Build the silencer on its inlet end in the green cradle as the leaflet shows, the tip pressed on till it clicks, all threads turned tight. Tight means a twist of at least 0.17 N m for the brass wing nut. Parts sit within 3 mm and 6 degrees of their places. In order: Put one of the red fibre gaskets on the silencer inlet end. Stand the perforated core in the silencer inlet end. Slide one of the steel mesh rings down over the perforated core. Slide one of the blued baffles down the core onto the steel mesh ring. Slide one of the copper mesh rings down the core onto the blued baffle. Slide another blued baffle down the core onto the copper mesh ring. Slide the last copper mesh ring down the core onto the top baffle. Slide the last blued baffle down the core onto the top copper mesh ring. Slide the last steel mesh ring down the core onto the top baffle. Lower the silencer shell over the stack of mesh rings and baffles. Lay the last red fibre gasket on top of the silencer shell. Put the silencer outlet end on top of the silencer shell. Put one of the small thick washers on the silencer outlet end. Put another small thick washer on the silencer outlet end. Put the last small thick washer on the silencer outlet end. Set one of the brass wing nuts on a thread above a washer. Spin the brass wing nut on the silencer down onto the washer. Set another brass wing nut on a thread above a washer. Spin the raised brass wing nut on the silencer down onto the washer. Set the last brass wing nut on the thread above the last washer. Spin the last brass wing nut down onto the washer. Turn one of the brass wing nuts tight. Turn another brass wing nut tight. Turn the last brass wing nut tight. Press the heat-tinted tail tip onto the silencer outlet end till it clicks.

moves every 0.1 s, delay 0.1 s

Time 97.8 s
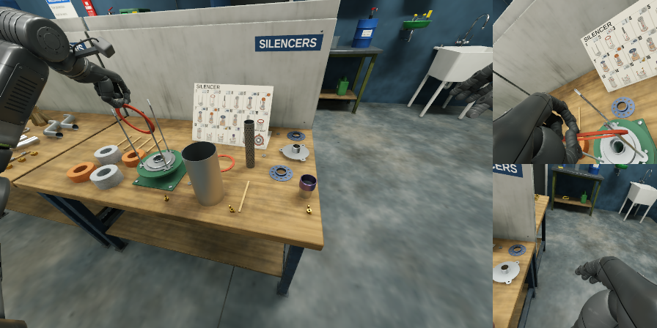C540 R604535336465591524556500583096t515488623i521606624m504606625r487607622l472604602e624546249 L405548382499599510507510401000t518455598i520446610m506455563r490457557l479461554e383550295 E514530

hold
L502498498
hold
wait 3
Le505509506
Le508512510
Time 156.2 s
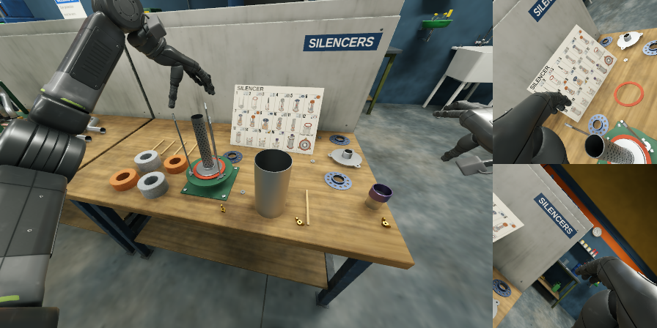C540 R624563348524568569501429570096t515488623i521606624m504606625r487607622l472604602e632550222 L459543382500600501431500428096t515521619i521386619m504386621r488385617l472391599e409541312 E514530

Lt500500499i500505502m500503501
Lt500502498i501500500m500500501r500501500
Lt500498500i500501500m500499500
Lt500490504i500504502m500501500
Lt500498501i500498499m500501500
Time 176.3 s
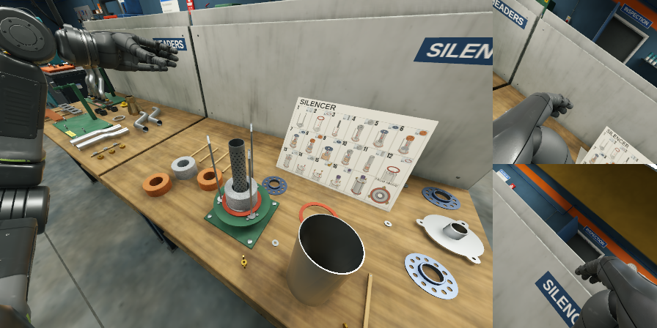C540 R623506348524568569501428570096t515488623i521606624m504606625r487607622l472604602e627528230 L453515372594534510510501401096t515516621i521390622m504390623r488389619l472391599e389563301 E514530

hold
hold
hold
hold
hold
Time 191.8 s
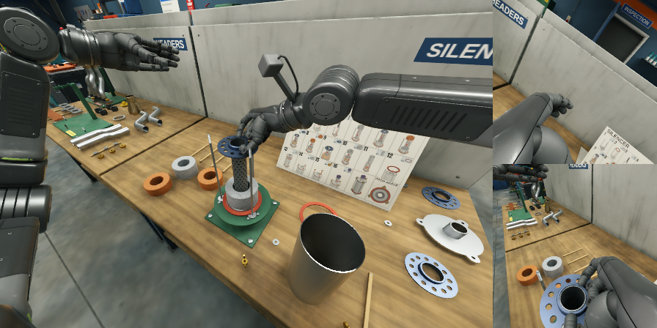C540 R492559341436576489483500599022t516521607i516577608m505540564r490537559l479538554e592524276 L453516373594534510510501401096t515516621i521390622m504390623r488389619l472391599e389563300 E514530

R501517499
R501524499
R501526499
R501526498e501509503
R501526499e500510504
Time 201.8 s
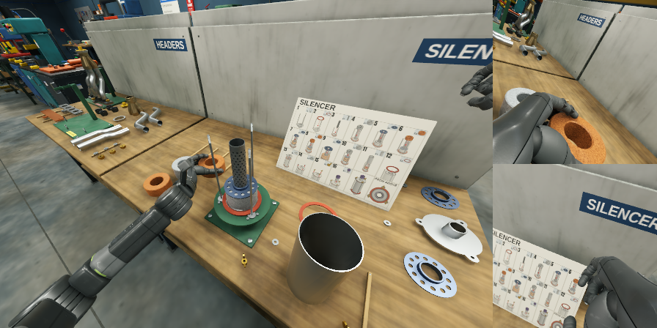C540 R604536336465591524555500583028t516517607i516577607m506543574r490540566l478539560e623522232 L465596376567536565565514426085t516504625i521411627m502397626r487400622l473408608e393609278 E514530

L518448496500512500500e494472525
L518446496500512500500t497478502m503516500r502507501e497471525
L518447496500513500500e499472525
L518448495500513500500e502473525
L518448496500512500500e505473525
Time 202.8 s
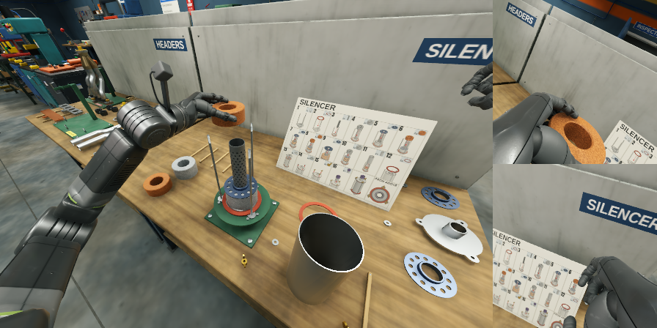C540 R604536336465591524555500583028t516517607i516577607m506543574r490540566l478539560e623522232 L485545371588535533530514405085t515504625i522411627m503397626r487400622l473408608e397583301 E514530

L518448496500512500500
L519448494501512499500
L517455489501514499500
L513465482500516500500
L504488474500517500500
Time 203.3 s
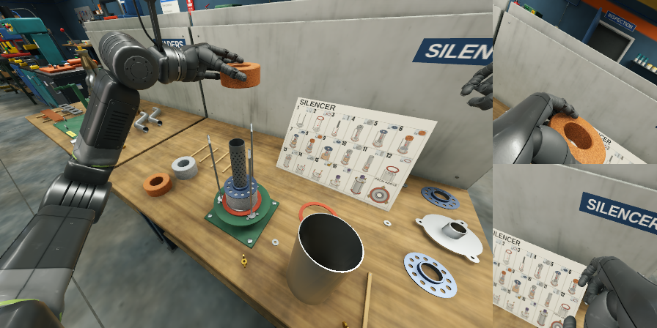C540 R604536336465591524555500583028t516517607i516577607m506543574r490540566l478539560e623522232 L496518367593535508504514401085t514504625i522411627m503397626r487400622l473408608e409566313 E514530

L496512468500517499500i497502500m503516500l499499500
L489530467500514499500
L486537467500512500500
L487536470500510500500r503508501l500501500e474527476
L489533474500509500500t500479503e477523477
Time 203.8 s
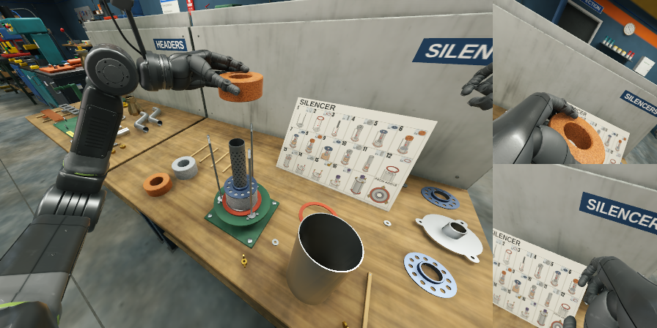C540 R604536336465591524555500583028t516517607i516577607m506543574r490540566l478539560e623522232 L493528350592535484478513403085t514504625i521411627m503397626r487400621l472407608e400578305 E514530

L492525480500507500500l500499500
L494518486500505500500
L497508493
hold
hold
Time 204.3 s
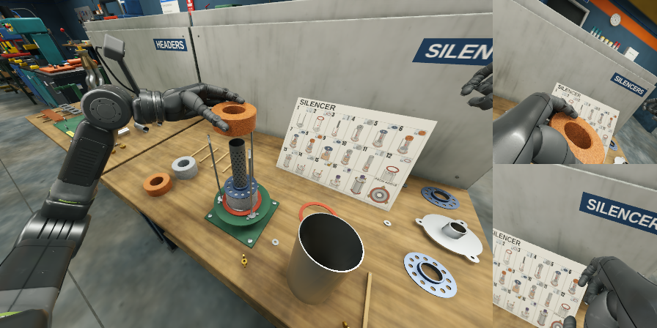C540 R604536336465591524555500583028t516517607i516577607m506543574r490540566l478539560e623522232 L490538342591535476470514406087t514505625i521411627m503396626r487399621l472406607e395583299 E514530

L500507497500500498500
L500515495500500496500
L499520495500500496500
L499519496500500497500
L500520497500500498500
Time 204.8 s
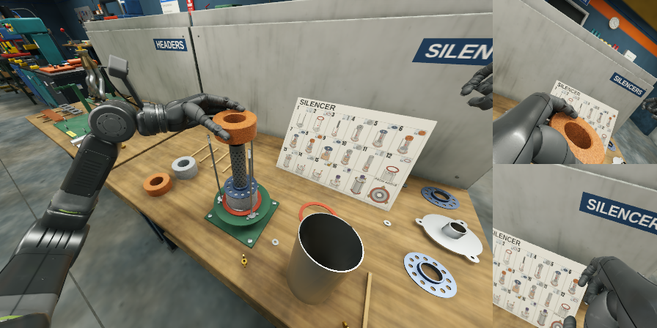C540 R604536336465591524555500583028t516517607i516577607m506543574r490540566l478539560e623522232 L490544341592531476470515406087t514505625i521411627m503396626r487399621l472406607e393588296 E514530

L500521499
L500526499
L499531499t501478503r502509502
L499534499
L499534499
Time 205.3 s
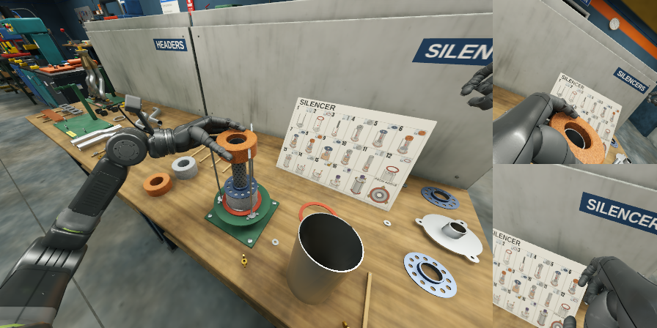C540 R604536336465591524555500583028t516517607i516577607m506543574r490540566l478539560e623522232 L490559341593529476471515406086t515504625i521411627m503396626r487399622l472406607e390598287 E514530

L500535499
L500535499
L500532499t498480502r502508501
L499528499
L500520499
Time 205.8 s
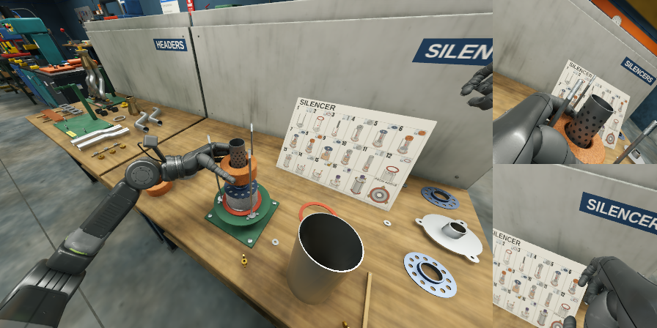C540 R604536336465591524555500583028t516517607i516577607m506543574r490540566l478539560e623522232 L490576341593529476471515406085t515504625i521411627m503396626r487399622l472406608e390604280 E514530

L500514499
L500510499
L499508499
L499507499
L499506500
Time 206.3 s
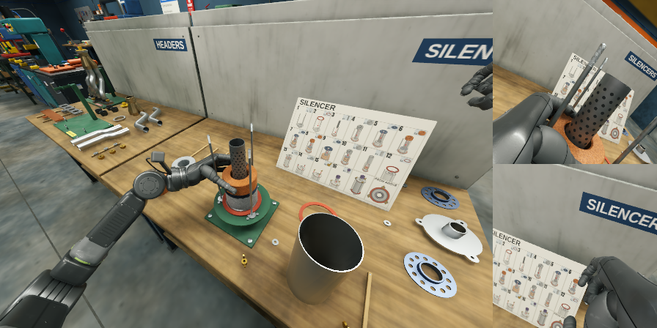C540 R604536336465591524555500583028t516517607i516577607m506543574r490540566l478539560e623522232 L490585341593529476471515406085t514504625i521411627m503397626r487400622l472406608e391608276 E514530

L500503499
L500500499
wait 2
L500500499t500490502i498501500m502508500r501504501
Lt499500500i499500500m499500500r499500500
Lt500501500i500499500m500499500r500499500l500499500
Li500498500m500499500r500498500l500498499
Lt500501500i500497500m500498500r501498500l500498499
Lt500501500i499496500m500498499r500498500l500497498
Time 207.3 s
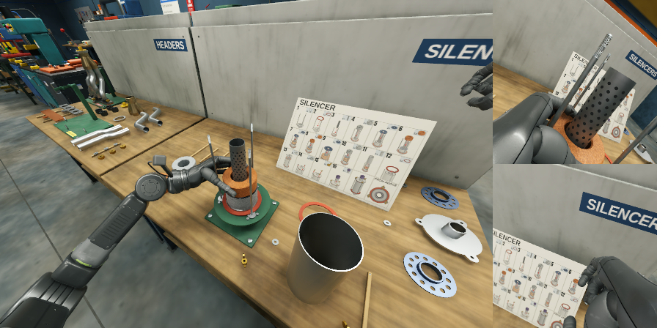C540 R604536337465591524555500583028t516517607i516577607m506543574r490540566l478539560e623522233 L490586341593529476471515406090t515507625i522410627m503394625r487397622l472406607e391609275 E514530

Lt500508496i499485497m500492495r500493498l500493497
Lt500510495i499480494m501493496l500487493
Lt500510495i499480493m501496498l500487493
Lt500504498i500491497m500501501l500493496
Lt500499501i500501500m500503502l499497498
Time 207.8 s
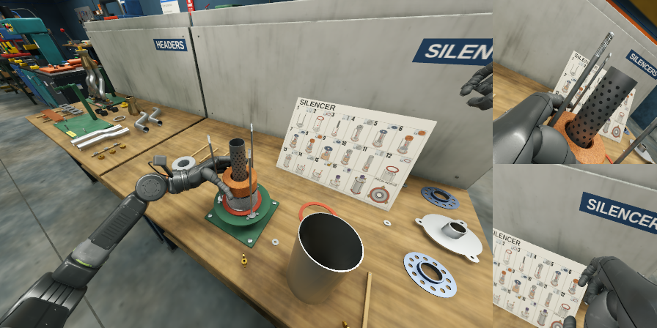C540 R604536337465591524555500583028t516517607i516577607m506543574r490540566l478539560e623522233 L490586341592529476471515406096t515519619i521386621m504387622r487390620l473393601e391609275 E514530

hold
Li500503501
Ll500498499
hold
Ll500499499
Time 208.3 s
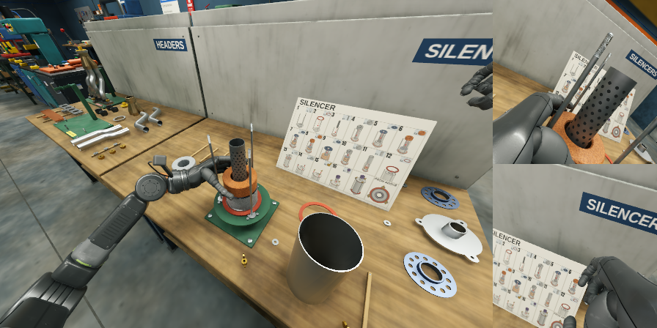C540 R604536336465591524555500583028t516517607i516577607m506543574r490540566l478539560e623522232 L490586341593529476471515406096t515517621i521390622m504390623r487390620l472392600e391609275 E514530

hold
hold
E491500
E469502
E440504
E420505
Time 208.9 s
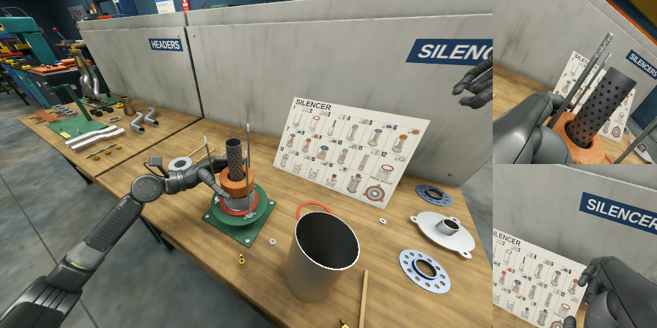C540 R597536343463591521550500587028t516517607i516577607m506543574r490540566l478539560e623522241 L482586340594529482477515404096t515517621i521390622m504390623r487390620l472391599e389609268 E510530

E419505
E442503
hold
hold
hold
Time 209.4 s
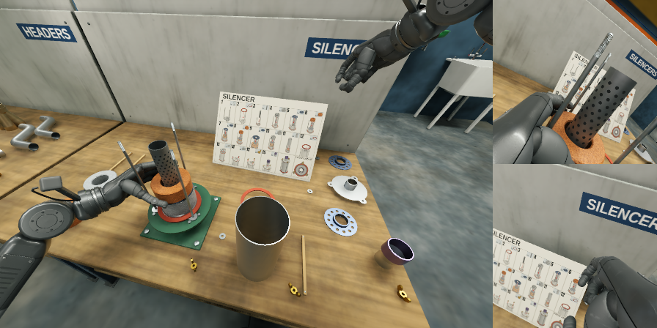C541 R556535369459591509520500598028t516517607i516577607m506543574r490540566l478539560e613522280 L449586330595529513508515402096t515517621i521390622m504390623r487390620l472391599e382608232 E491531

hold
hold
hold
R504505502500502501500t500499500i500501500 L491497498
R509513505500504501500t499496504i499504504 L482494497
R515523509501505501500t499496504 L476493497
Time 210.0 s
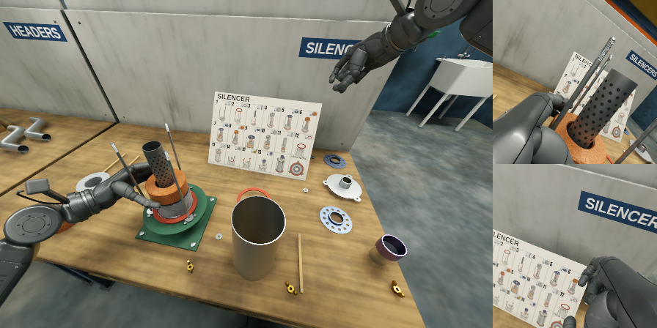C541 R557538370458590509522500598030t516515608i516579609m506543574r490540566l478539560e614523280 L445585329595529513509515402096t515517621i521390622m504390623r487390620l472391599e381608230 E491531

R519529512501507502500 L474492497
R524535514501508503500 L471489496
R526538515502509503500 L468484496
R527541516502510503500e510518496 L465479496
R526541517502510503500e507514497 L463474497500499500500
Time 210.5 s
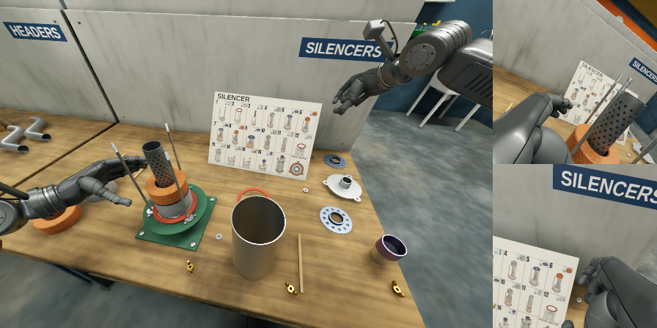C541 R567555377456588517534499594035t515512611i515581611m506543574r490540566l478539560e618531279 L431580328595529513509515402096t515517621i521390622m504390623r487390620l472391599e379604227 E491531

R526541517502510503500 L465467503499495500500
R526541517502510503500 L470462509497491500500
R527541517502510503500 L474456515496488500500
R527541516502509503500 L477454518495487500500
R527540516502509503500e498512505 L478453519494486500500
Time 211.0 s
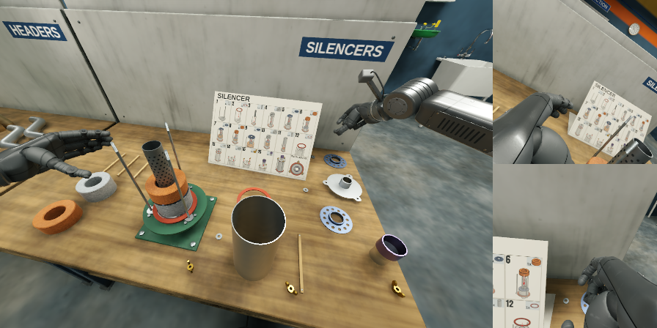C541 R581577387455585527550499587035t515512611i515581611m506543574r490540566l478539560e621539279 L414561333592530525522511403096t515517621i521390622m504390623r487390620l472391599e372593230 E491531

R526540516502510503500e498510507 L478453519494485500500
R525540516502510503500e495510510 L480457517495486500500
R526542517502510503500 L482464515496488500500
R526540518502510503500 L486470512497490500500
R525539516502510503500 L491480508498493500500
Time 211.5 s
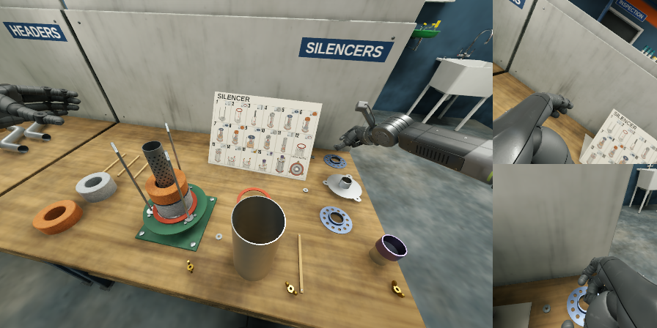C541 R597601397457582538566500575035t515512611i515581611m506543574r490540566l478539560e619547284 L403539344584534543545501411096t515517621i521390622m504390623r487390620l472391599e368575241 E491531

R523535515502509502500 L495488503
R520530513502508502500 L498494500500499500500
R515522510501506501500
R511516506501504501500e491506510
R505508503
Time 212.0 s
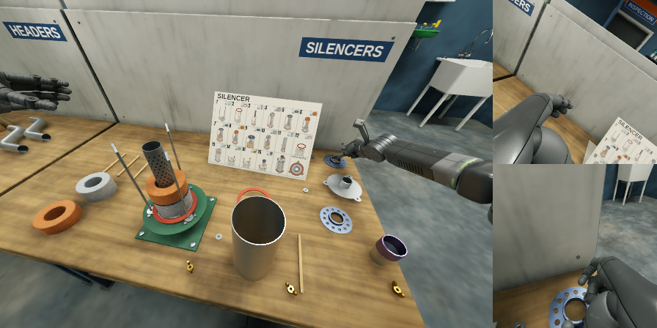C541 R606615404459579545574501567035t515512611i515581611m506543574r490540566l478539560e615553290 L402536345582534545548500412096t515517621i521390622m504390623r487390620l472391599e368573243 E491531

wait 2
R500498499
hold
R500502500
R500508500501501500500
R500514500
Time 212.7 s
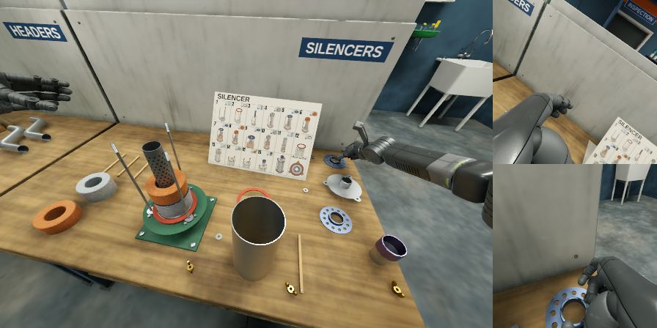C541 R607617404459579545575500567035t515512611i515581611m506543574r490540566l478539560e613554291 L402536345582534545548500412096t515517621i521390622m504390623r487390620l472391599e368573243 E491531

R500517500
R500516499
R500513499
R500509499
R500506499
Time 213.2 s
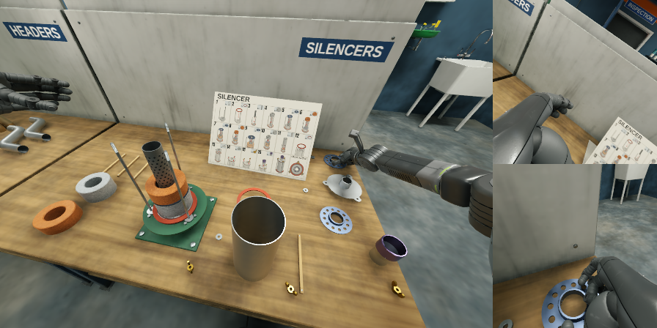C541 R607625405459579546575500566035t515512611i515581611m506543574r490540566l478539560e611558293 L402536345582534545548500412096t515517621i521390622m504390623r487390620l472391599e368573243 E491531

R500503499
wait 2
Rt499500500i500500501
hold
Rt500503496i501497496
R500502499t500505496i501495496
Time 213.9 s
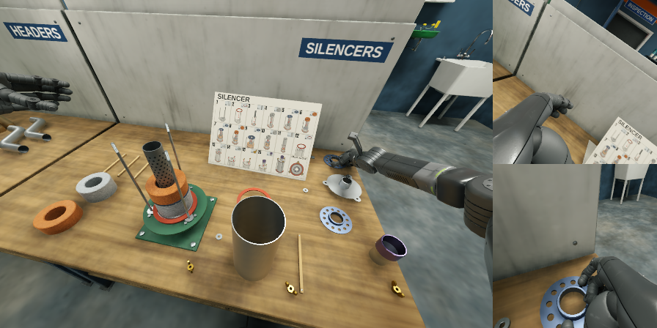C541 R607627405459579547575500566034t516513611i515581612m506543574r490540566l478539560e611559294 L402536345582534545548500412096t515517621i521390622m504390623r487390620l472391599e368573243 E491531

hold
Rt500504499i500496499
R500501498t500500499i500495500
Rt500503499i500498499
R500502499t500509498i501492497m500501498r500500498l501500498
Rt501515497i502487495m500500497r500500497
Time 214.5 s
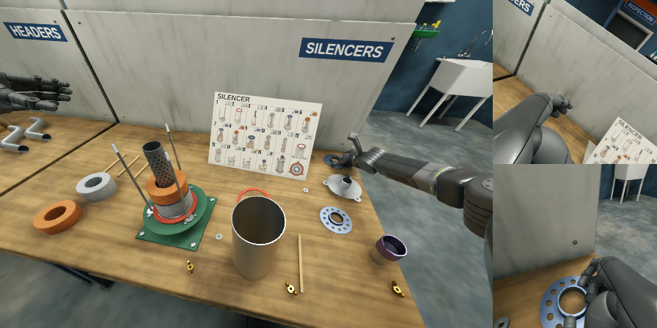C541 R607627405459579547575500566026t516518607i516575608m506543573r490540566l478539560e611560294 L402536345582534545548500412096t515517621i521390622m504390623r487390620l472391599e368573243 E491531

Rt501516496i502485495m500500497l501500497
Rt501517496m500500497r500500497
R500502499i503484495m500500497r500500497l501500497
Rt501517495m500500497r500500497
Rm500500497r500500497l500500498
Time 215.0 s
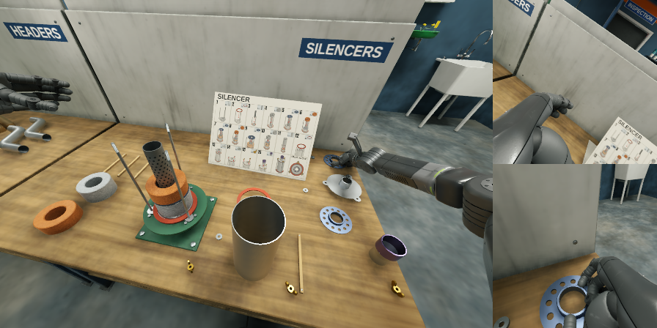C541 R607627405459579547575500566025t517519607i517575607m506543568r490540561l479539555e611560294 L402536345582534545548500412096t515517621i521390622m504390623r487390620l472391599e368574244 E491531

Rm500500497r500500497l500500498
hold
Rm500501498r500501498l500501498
Rt500516496m499497499r500498500l501499501
L501499499
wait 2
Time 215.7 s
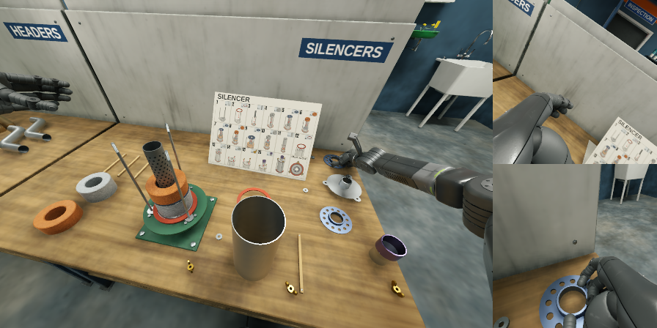C541 R607627405459579547575500566024t517519607i517575607m505541564r491538559l479538554e611560294 L402536345582534545548500412096t515517621i521390622m504390623r487390620l472391599e368574244 E491531

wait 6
R499496499
R499491499
R500484499
R500479499
R500471498
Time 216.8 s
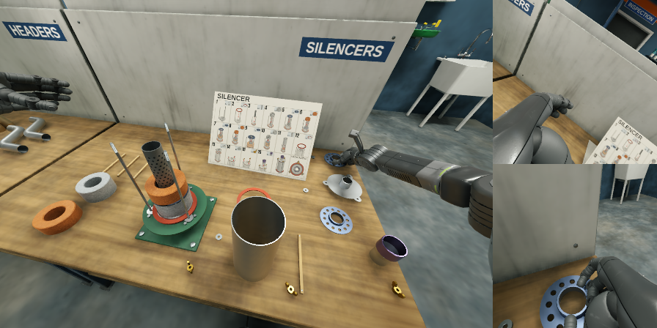C541 R607624405459579546575500566024t515519607i517575608m505541564r491538559l479538554e612558292 L402536345582534545548500412096t515517621i521390622m504390623r487390620l472391599e368573243 E491531

R498465496500499500500
R493457489500498500500
R487453481500496500500e517480480
R484451476500495500500e518481476
R483451474500494500500e517484475
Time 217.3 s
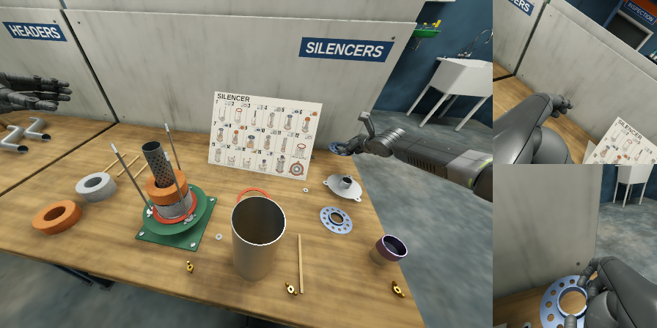C541 R602601398457579545572500569024t515519607i517575608m505541564r491538559l479538554e620549283 L402536345582534545548500412096t515517621i521390622m504390623r487390620l472391599e368573243 E491531

R482451473500494501500
R482452473500494501500
R481452473500494500500
R481452474500494500500
R481450473499494501500
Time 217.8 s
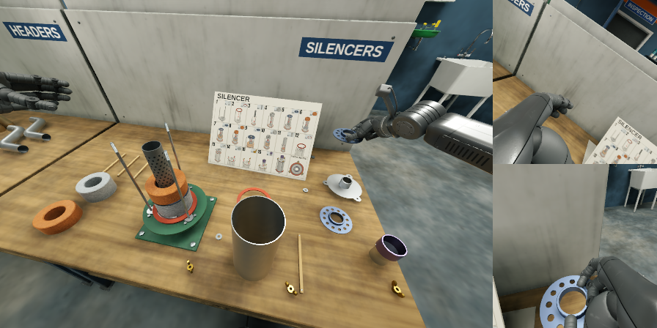C541 R594579386453578541566500575024t515519607i517575608m505541564r491538559l479538554e625545273 L402536345582534545548500412096t515517621i521390622m504390623r487390620l472391599e368573243 E491531

R482451473499494501500e504490488
R480451473500494500500
R479453473500494500500
R473456473500492501500
R468461474500491501500
